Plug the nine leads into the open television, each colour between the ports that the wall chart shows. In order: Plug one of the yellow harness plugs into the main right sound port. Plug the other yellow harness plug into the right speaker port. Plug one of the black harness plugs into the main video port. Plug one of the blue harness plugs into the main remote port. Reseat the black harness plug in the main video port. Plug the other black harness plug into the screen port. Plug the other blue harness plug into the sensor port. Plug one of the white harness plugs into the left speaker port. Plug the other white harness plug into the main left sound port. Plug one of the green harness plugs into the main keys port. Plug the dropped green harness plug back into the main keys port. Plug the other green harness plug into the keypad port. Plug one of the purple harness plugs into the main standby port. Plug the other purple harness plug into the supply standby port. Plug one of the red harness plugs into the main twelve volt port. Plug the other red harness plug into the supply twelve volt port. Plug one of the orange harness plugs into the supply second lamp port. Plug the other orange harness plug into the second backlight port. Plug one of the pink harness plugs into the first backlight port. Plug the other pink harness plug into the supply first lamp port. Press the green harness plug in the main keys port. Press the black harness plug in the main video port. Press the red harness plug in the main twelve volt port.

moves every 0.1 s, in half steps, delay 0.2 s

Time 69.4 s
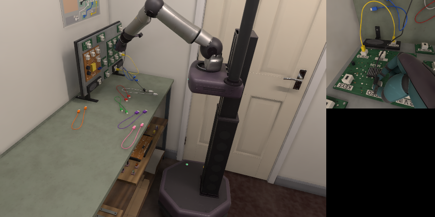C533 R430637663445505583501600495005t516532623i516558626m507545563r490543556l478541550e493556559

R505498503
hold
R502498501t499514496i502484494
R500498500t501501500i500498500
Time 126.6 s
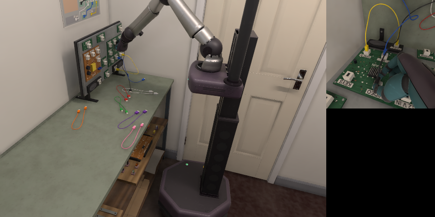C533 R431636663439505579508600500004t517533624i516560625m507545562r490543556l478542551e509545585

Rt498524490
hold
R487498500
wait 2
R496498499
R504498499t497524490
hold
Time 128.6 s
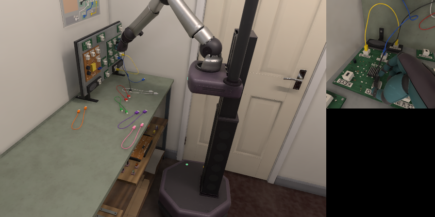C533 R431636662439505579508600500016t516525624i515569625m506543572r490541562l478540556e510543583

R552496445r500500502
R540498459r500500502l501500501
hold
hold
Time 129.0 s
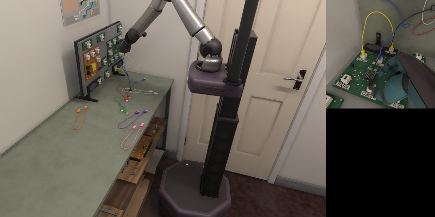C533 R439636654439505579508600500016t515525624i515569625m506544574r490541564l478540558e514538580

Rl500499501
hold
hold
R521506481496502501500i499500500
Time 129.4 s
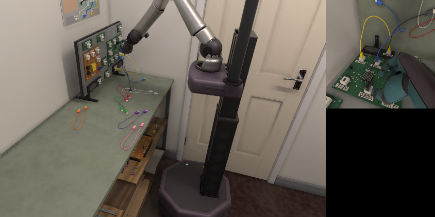C533 R440636653439505579508600500017t515525624i515569625m506544574r490541566l479539559e514537580

R539514461492506502500
R558520435481514506500
R567522417473520508500
R567524411465526508500
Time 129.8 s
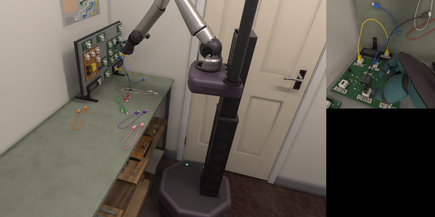C533 R445638648441507580507600496017t515525624i515569625m506544574r490541566l479539560e517535579

R564526412463530509500
R556528421461532510500
R551530426462532511500
R545530434462532511500
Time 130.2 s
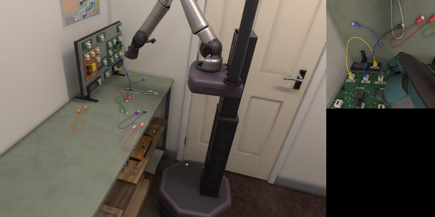C533 R455642634453521586500597476017t515525624i515569625m506544574r490541566l479539560e521530576

R541532440462532511500
R535530448464534511500
R532532453464534513500
R527532457464534513500
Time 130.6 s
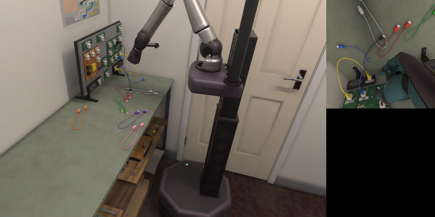C533 R462648624467536587487590458017t515525624i515569625m506544574r490541566l479539560e524528575

R526532461464534513500
R521532465464534513500
R518534470466534512500
R513534473466534512500
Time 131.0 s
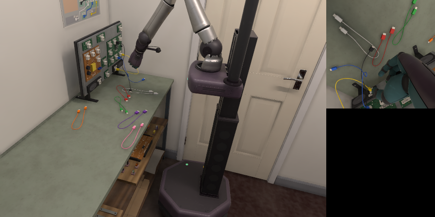C533 R467654617480552583472578445017t515525624i515569625m506544574r490541566l479539560e526528578

R510534478466536512500
R507532483466536512500
R504532486467536514500
R502534491467536514500
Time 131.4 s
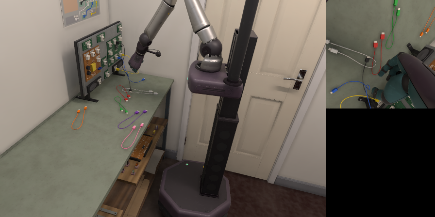C533 R469660613492566575455565438017t515525624i515569625m506544574r490541566l479539560e526530583

R498534494467536514500
R496536499469536514500
R495534504469536514500
R492534507469536514500
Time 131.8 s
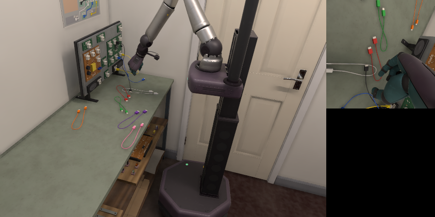C533 R469666611500578563438549439017t515525624i515569625m506544574r490541566l479539560e527534592

R488534510467536514500
R486534515467536514500
R483536520469536514500
R482536524469536514500
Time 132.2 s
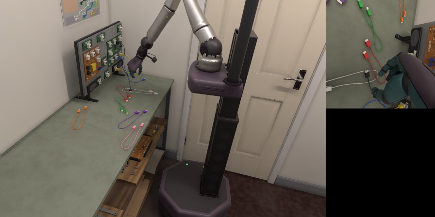C533 R467672612505588547423534445017t515525624i515569625m506544574r490541566l479539560e529541603

R479536527469536515500
R476536530469538515500
R475536535469538515500
R474538537469536515500
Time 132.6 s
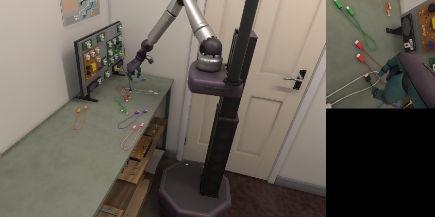C533 R463679615506595530411519458017t515525624i515569625m506544574r490541566l479539560e534551616

R471540544469536515500
R471542548469536515500
R471544548471536515500
R478548538477530513500
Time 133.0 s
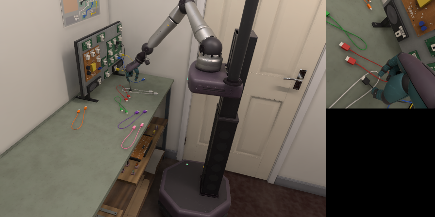C533 R458685622503599512403505475017t515525624i515569625m506544574r490541566l479539560e541566628

R484550524483522511500
R493538511
hold
hold
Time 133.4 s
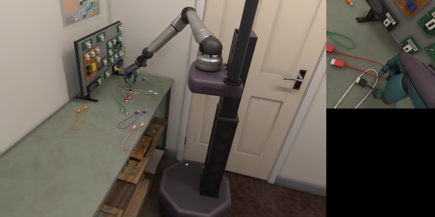C533 R455693626497600500401497489017t515525624i515569625m506544574r490541566l479539560e545579634

hold
hold
R505512488504500501500
R506526479508502500500
R509538468511502501500
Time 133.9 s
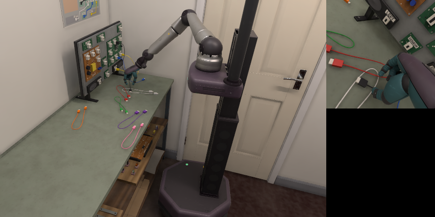C533 R455694627497600500401496490017t515525624i515569625m506544574r490541566l479539560e545580634

R509540468513502500500
R508538479
R505534490t500505500i500495500
R503526497
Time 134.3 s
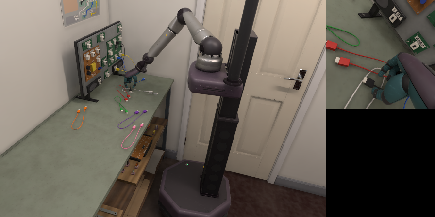C533 R456700622496600505401497490017t515525624i515569625m506544574r490541566l479539560e535577630

Ri501494500
Rt500504500i501494500
Rt500504500i501495500
Rt500504500i500495500
